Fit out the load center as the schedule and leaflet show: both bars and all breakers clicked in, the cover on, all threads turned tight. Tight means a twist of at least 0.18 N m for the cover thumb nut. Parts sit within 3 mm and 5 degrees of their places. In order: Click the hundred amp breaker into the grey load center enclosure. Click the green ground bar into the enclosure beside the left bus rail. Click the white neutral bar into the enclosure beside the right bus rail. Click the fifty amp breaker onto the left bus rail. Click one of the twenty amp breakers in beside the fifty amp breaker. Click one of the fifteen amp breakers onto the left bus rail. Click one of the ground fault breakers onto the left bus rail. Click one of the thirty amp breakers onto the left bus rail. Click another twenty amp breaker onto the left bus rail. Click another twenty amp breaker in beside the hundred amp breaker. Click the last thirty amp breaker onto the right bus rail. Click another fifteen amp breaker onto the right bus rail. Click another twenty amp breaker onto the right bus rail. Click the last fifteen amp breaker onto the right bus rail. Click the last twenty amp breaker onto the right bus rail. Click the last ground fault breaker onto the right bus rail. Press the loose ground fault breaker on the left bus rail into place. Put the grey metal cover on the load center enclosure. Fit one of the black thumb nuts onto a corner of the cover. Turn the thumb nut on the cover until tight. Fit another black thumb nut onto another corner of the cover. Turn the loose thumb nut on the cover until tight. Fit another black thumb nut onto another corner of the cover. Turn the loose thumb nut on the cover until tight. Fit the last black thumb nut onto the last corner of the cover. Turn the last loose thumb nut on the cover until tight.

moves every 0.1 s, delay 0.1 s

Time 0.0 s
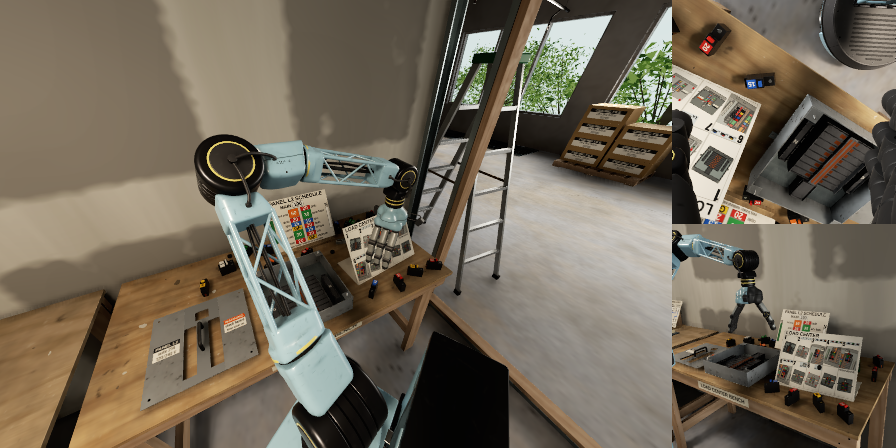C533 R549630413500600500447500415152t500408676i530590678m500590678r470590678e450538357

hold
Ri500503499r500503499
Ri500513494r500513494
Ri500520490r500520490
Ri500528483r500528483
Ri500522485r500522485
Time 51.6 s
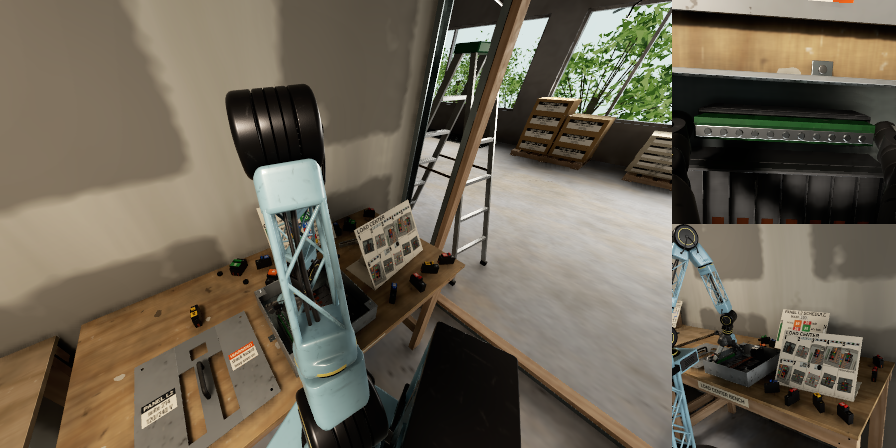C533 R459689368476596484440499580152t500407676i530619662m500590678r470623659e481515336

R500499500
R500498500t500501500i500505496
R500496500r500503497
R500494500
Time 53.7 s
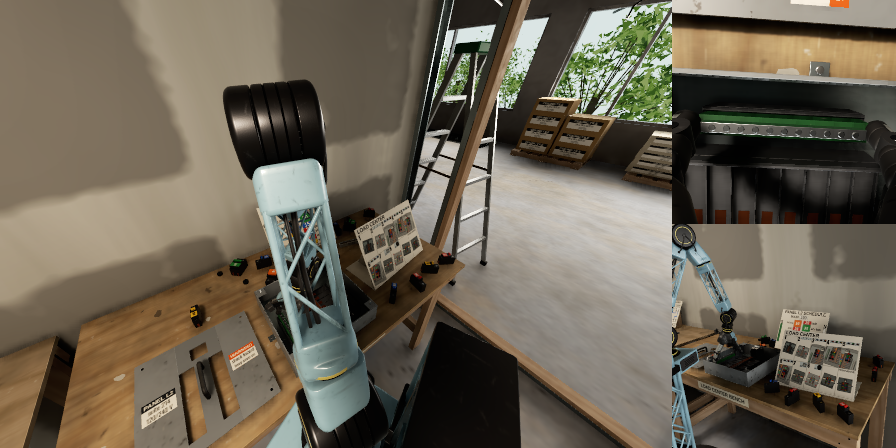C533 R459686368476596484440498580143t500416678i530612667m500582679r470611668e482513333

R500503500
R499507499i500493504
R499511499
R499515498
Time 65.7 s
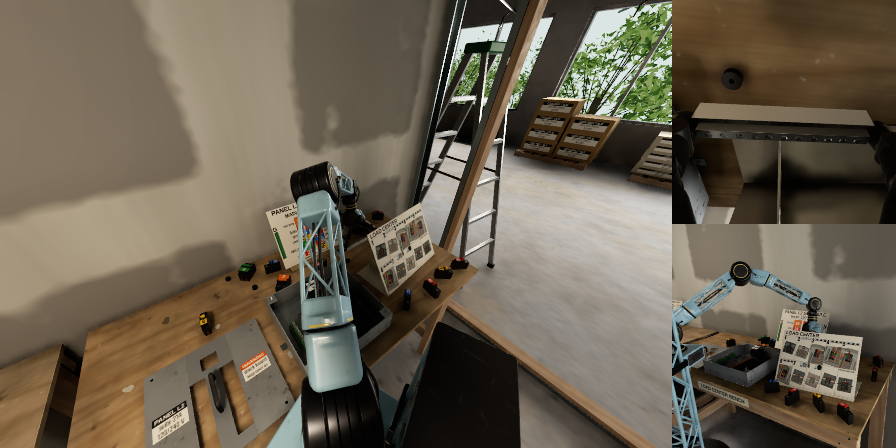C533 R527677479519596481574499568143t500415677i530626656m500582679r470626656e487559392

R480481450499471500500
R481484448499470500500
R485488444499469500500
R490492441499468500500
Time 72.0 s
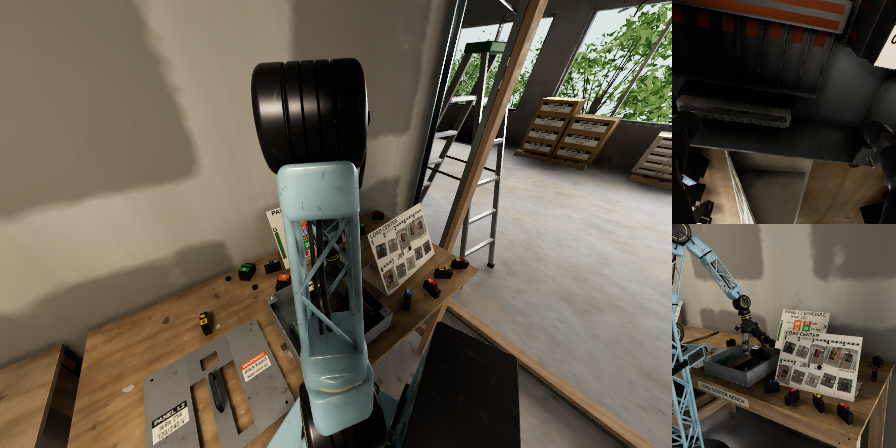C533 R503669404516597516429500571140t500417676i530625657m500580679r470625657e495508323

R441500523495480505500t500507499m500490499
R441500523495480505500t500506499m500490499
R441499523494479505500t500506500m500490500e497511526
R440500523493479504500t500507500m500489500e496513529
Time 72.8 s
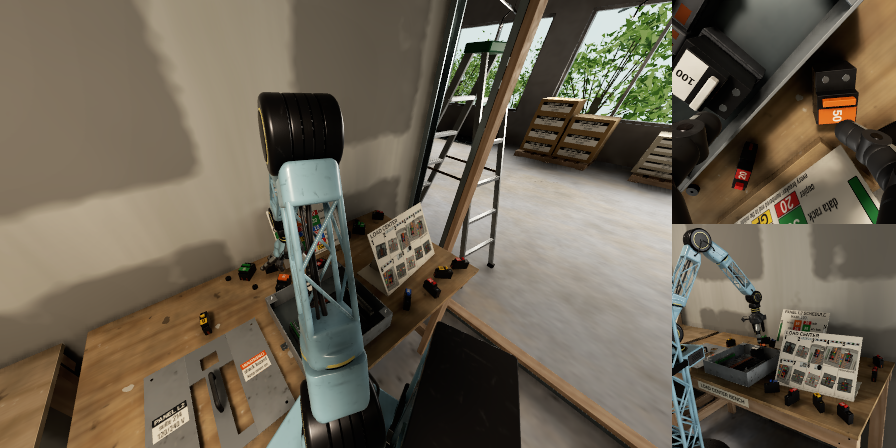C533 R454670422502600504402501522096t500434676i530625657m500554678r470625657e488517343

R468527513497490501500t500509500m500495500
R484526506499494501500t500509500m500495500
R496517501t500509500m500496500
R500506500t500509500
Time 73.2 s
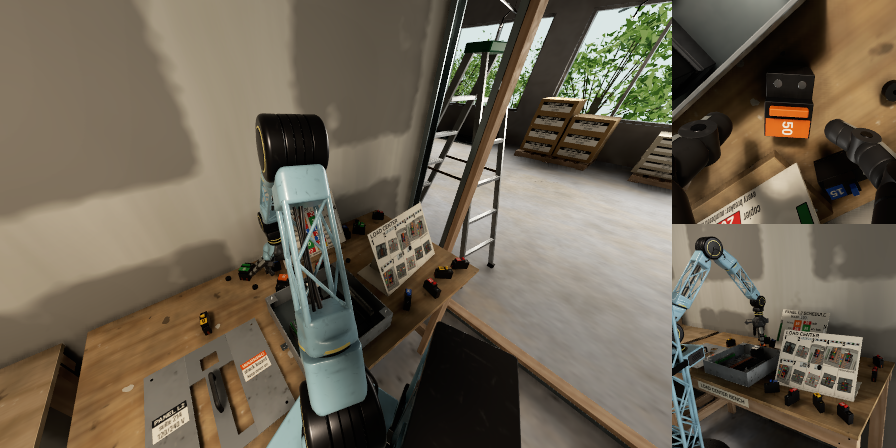C533 R442680426501600500400501509078t500444676i530625657m500546678r470625657e481526357

R501500500500500501500t500510500
R501499500t500503500i500499501m500494500r500499501
Rt500511499i500496503m500481497r500497503
R499502500t500502500i500499500m500501500r500499500
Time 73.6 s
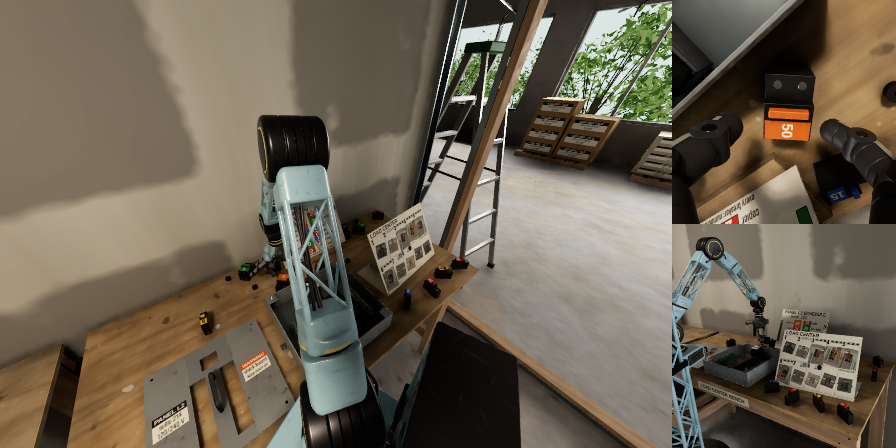C533 R442681426500600500400500509065t500452676i530625657m500540678r470625657e481526358

R499511500t500503500i500501499m500505501r500501499
R498522501r500502498
R498528501500501500500
R499527501
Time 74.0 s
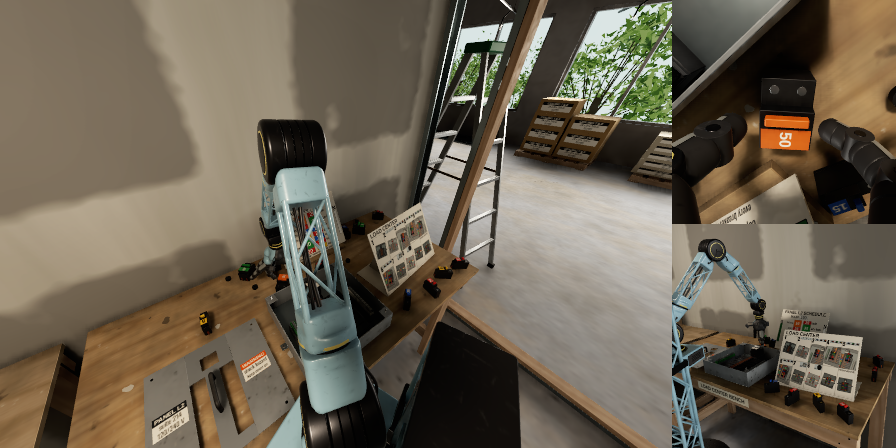C533 R442686426500600500400500509062t500456676i530625657m500541678r470625657e480528360

R500521500
R500514500
R499507500
hold
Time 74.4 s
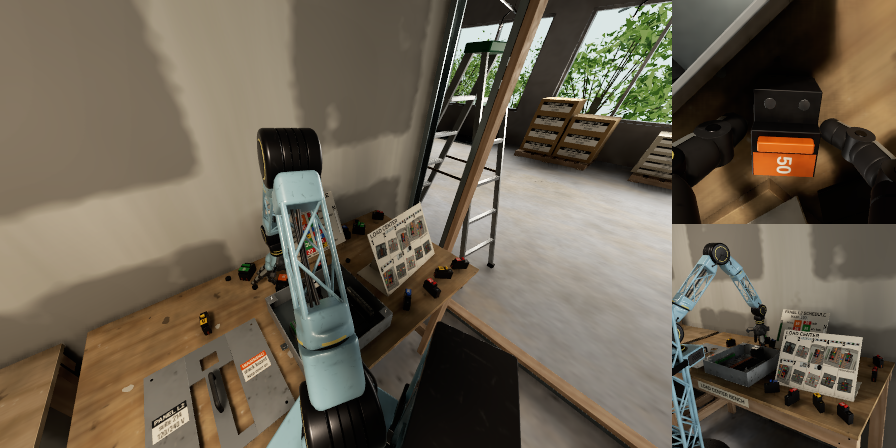C533 R442694427500600500401500510063t500456676i530625657m500542678r470624657e478533366

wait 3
Rt500502500m500498500
Rt500505500m500494500
Rt500508500m500491500
Rt500511500m500489500
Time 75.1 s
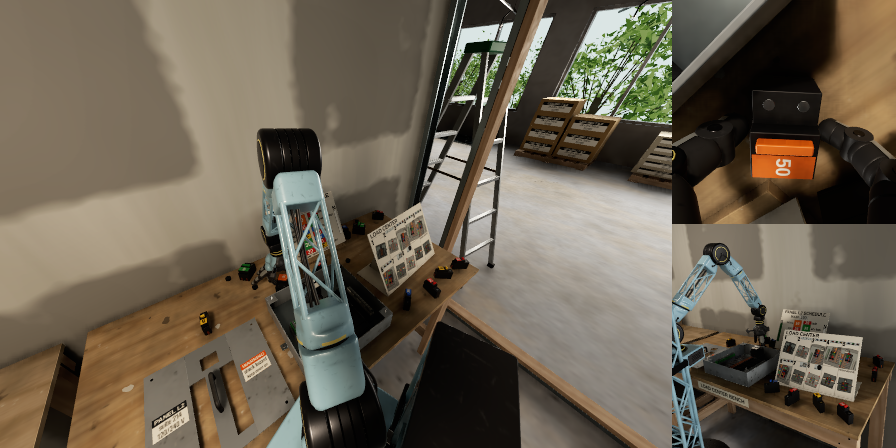C533 R442695427500600500401500510057t500458676i530625657m500539679r470624657e477533366

Rt500512500m500488500
Rt500501500m500496499
Rt500510497i500496503m500481494r500496504
Rt500520493i500493506m500467486r500493506
Rt500526490i500493506m500460482r500493506
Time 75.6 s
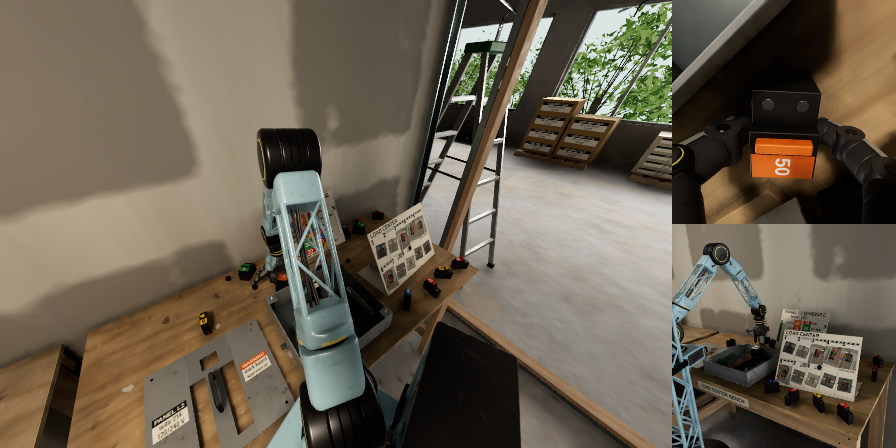C533 R441694427500600500401500510046t500464676i530624658m500533679r470624657e478533366

Rt500525491i500492506m500461483r500492506
Rt500527491i500492506m500459483r500492506
Ri500492506r500492506
Ri500492505r500492505
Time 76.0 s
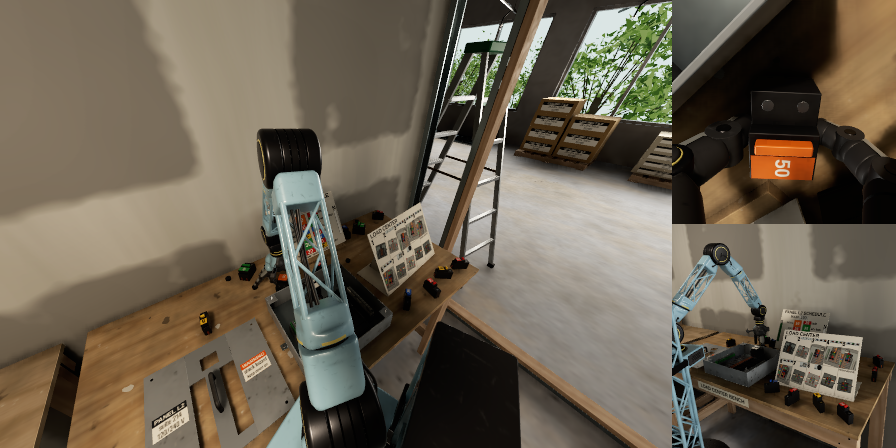C533 R442695427500600500401500510043t500465675i530614665m500532678r470615665e477533366

Ri500492505r500492505
Ri500492505r500493504
Ri500492505r500492504
R500498500
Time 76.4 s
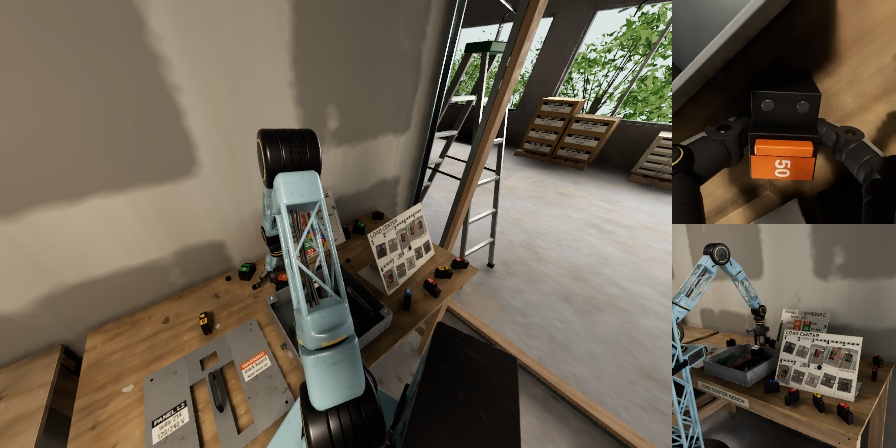C533 R442695427500600500401500510043t500465675i530605671m500532678r470605671e477533366

Rr500494503
Ri500499500r500494503
hold
hold
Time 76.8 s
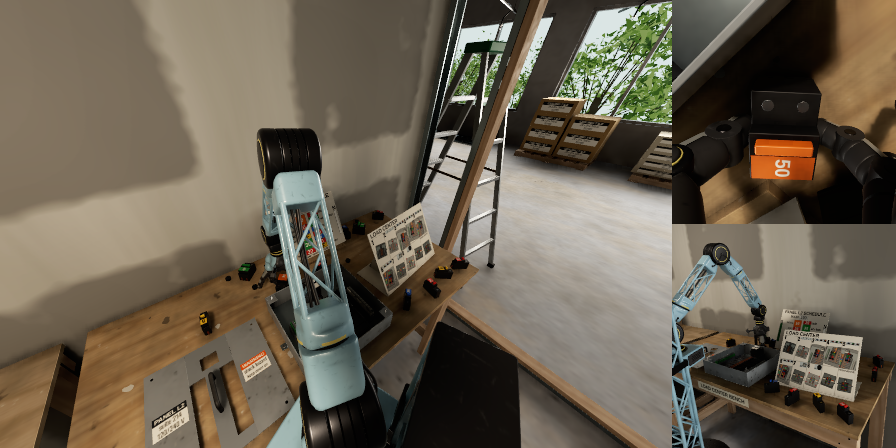C533 R442694427500600500401500510043t500465675i530599675m500532678r470598675e478533366

R494492495i500497501
R485485488
R469485476
R457490466i500497501
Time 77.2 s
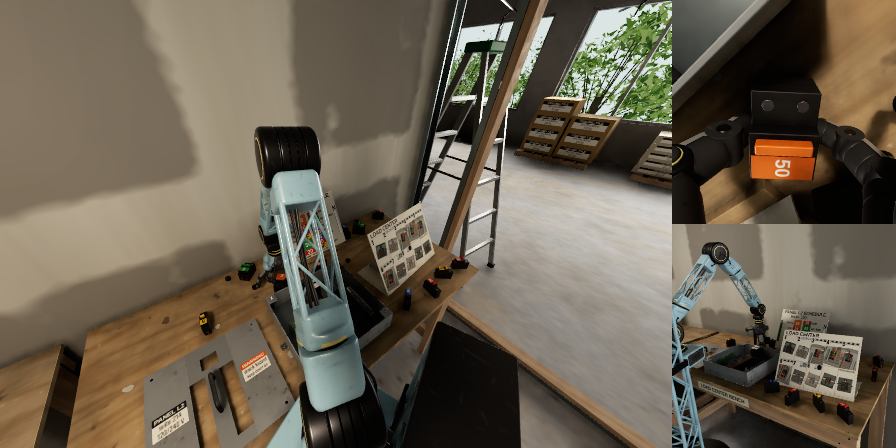C533 R439692424500600500401500510043t500465675i530597675m500532678r470595676e477532363

R451495462500499500500
R454496464
R465500473
R477504482
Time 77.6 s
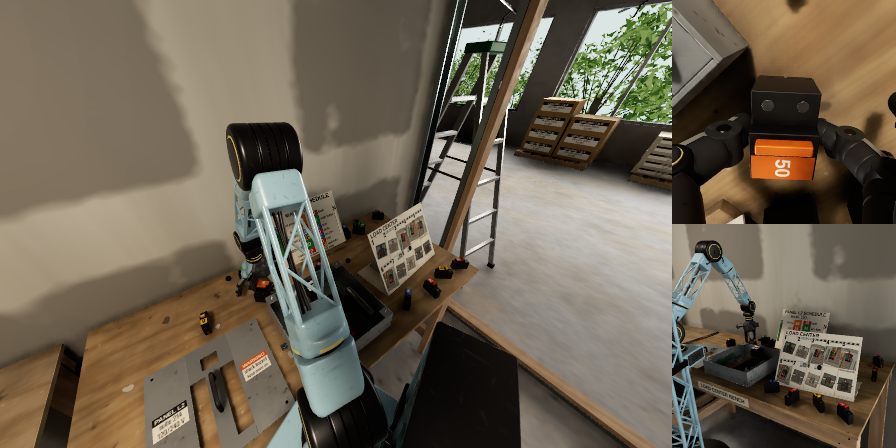C533 R421689411500600500400500510043t500465675i530594676m500532678r470595676e467529356

R489508491
R497509497
R501510500
R501509500
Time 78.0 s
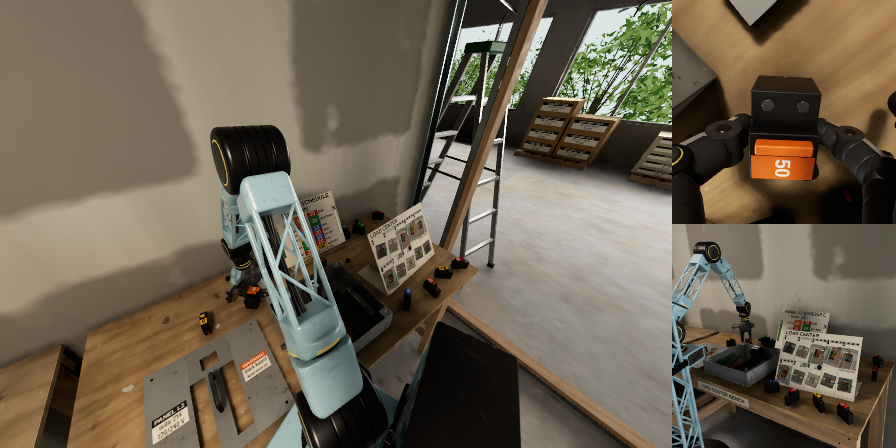C533 R414692406500600500400500510043t500465675i530594676m500532678r470595676e463530355

hold
hold
hold
hold
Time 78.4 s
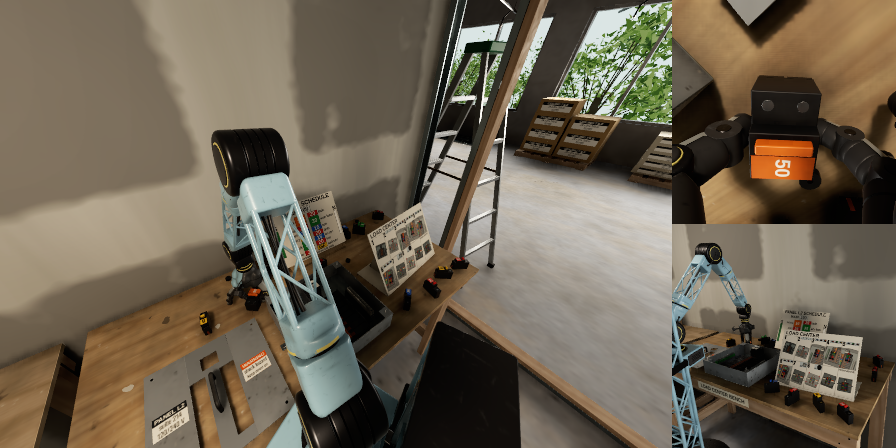C533 R415695406500600500400500510043t500465675i530594676m500532678r470595676e462532356

Rt500520494m500468489
Rt500507498m500489497
R500498500t500499500m500500501
R500497500m500501500
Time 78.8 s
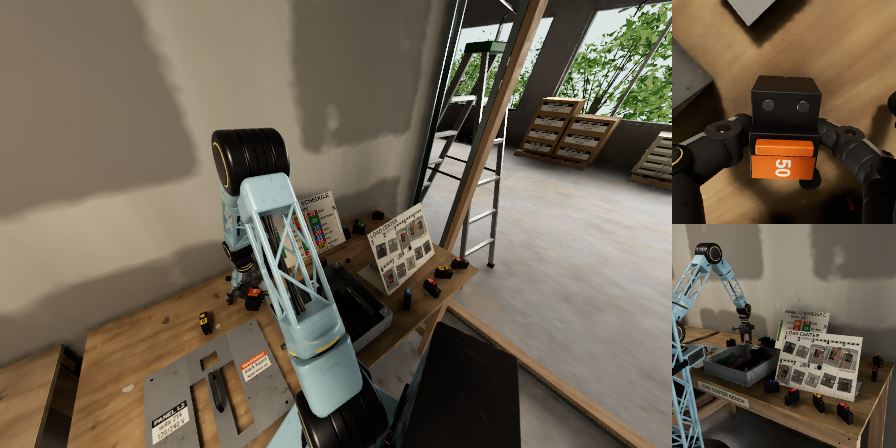C533 R415694406500600500400500510045t500465675i530594676m500533678r470595676e462531356

R499496500t500499500
R499495500m500500499
R498491500t500497500m500502499
R497485500t500493500i500510495m500507499r500510495
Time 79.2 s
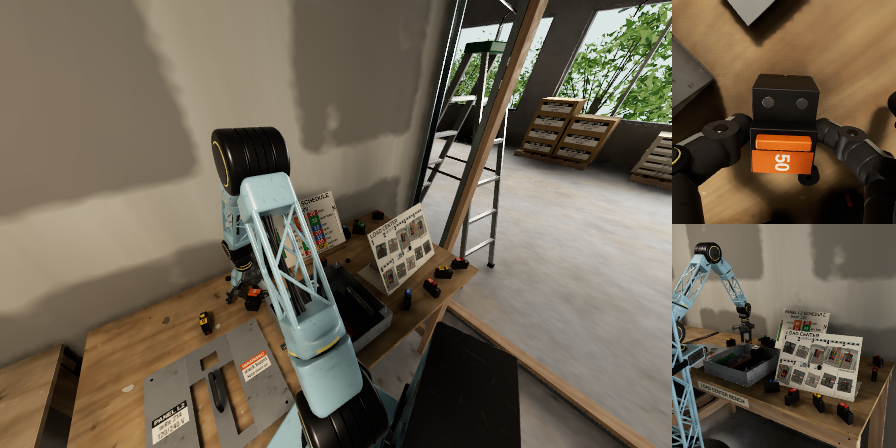C533 R414693406500600500400500510049t500463676i530594676m500535678r470595676e462531356

R498473500500501500500t500488500i500517491m500510500r500517491
R499465500500506500500t500485500i500517491m500511500r500517490
R501463500500522501500t500487500i500516490m500511500r500516489
R501469500501538502500t500489500i500514489m500512500r500513490
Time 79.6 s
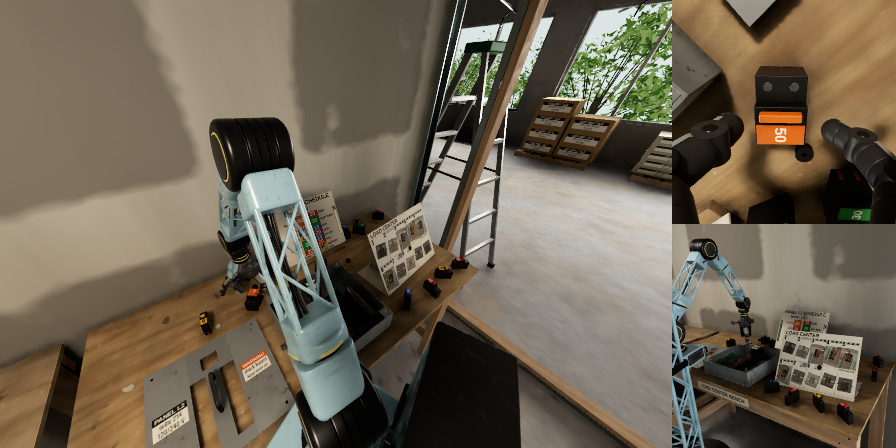C533 R413681406499600501401499516071t500451676i530611668m500545678r470611668e465526350

R500474499501547503500t500490500i500511491m500512500r500511491
R500478497501548503500t500489500i500507494m500512500r500507494
R501486494502546502500i500504497m500509500
R502494492502544501500t500495500
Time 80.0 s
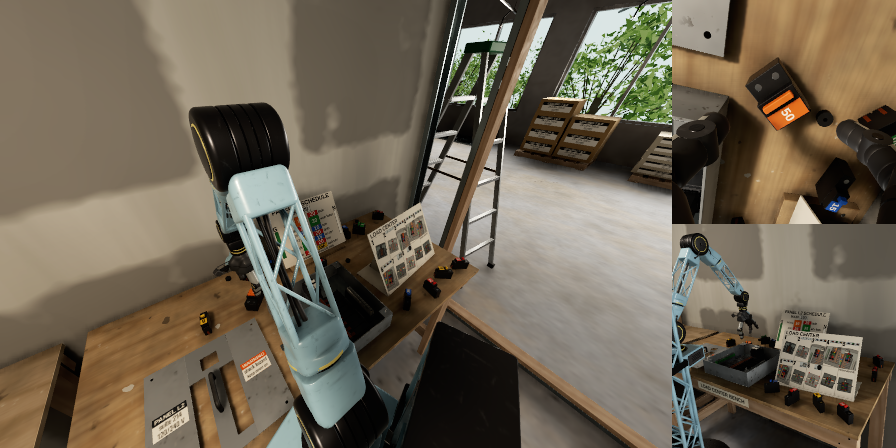C533 R414671405496600504432495573097t500439676i530623658m500559678r470623658e466520339

R501504493502543501500r500501499
R501514497503543500500
R500521501503538500500
R499523501502529500500
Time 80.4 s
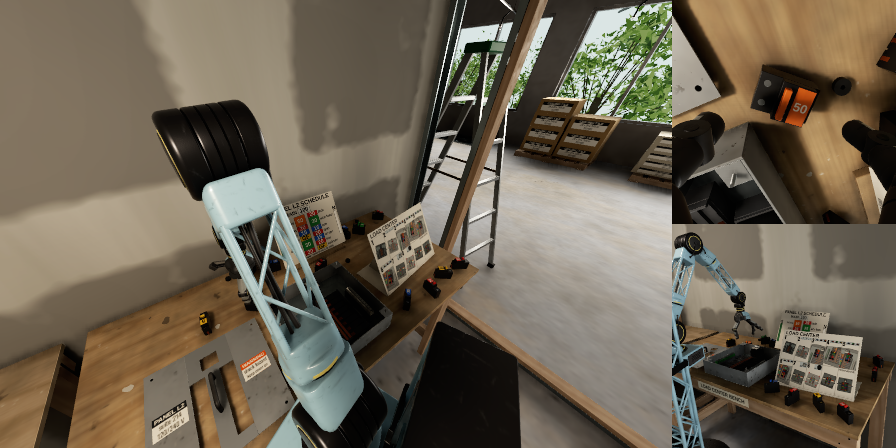C533 R414674403499600509487491599103t500436676i530625657m500562678r470624657e460519332

R500518502502518500500
R501510501501508500500
hold
hold
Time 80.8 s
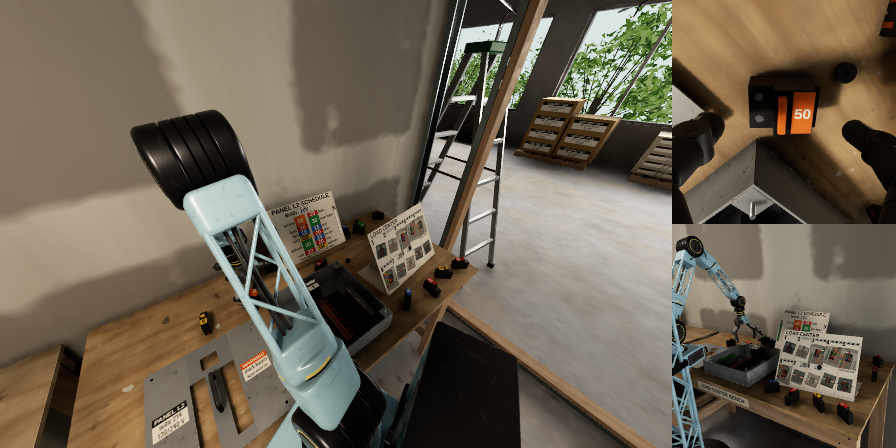C533 R414680404501599510510490599103t500436676i530624657m500562678r470624657e452523332

hold
hold
hold
R500501500
hold
